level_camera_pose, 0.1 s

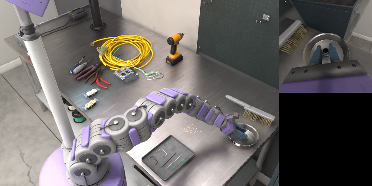R 457 1128 908, 82 57 -12, -14 0 -99, 27. Base. Camera 1178, -4 67 74, 100 7 0
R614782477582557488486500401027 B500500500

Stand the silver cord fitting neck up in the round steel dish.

R614783477582557489486500401000
